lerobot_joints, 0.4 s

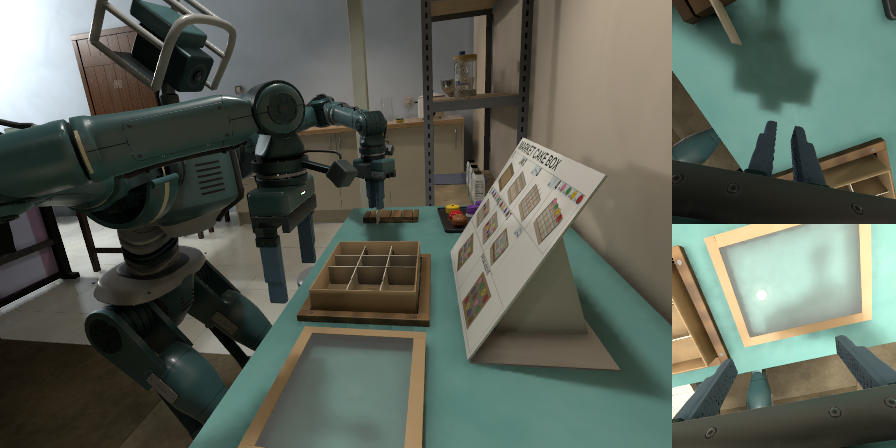R joints 120 71 -108 112 -77 96 -139, 397 -338 163, 0 0 -100, -1 -100 0, 110. L joints 111 53 -111 111 101 -82 109, 427 229 104, 1 -1 -100, 80 -60 1, 18. Torso joints 265. Base. Camera 579 -797 373, -24 93 -29, 97 22 -9
{"right_j1.pos": 119.8, "right_j2.pos": 70.9, "right_j3.pos": -107.8, "right_j4.pos": 111.9, "right_j5.pos": -77.3, "right_j6.pos": 96.1, "right_j7.pos": -139.3, "right_grip.pos": 100, "left_j1.pos": 111.5, "left_j2.pos": 52.8, "left_j3.pos": -110.5, "left_j4.pos": 111.3, "left_j5.pos": 100.8, "left_j6.pos": -81.9, "left_j7.pos": 108.7, "left_grip.pos": 16, "t1.pos": 264.7, "forward.pos": 0.0, "left.pos": 0.0, "turn_left.pos": 0.0}

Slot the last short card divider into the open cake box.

{"right_j1.pos": 119.9, "right_j2.pos": 70.8, "right_j3.pos": -107.8, "right_j4.pos": 111.9, "right_j5.pos": -77.2, "right_j6.pos": 96.2, "right_j7.pos": -139.3, "right_grip.pos": 100, "left_j1.pos": 113.9, "left_j2.pos": 66.4, "left_j3.pos": -112.1, "left_j4.pos": 110.7, "left_j5.pos": 98.7, "left_j6.pos": -86.2, "left_j7.pos": 112.2, "left_grip.pos": 16, "t1.pos": 264.5, "forward.pos": -0.1, "left.pos": 0.0, "turn_left.pos": 0.0}
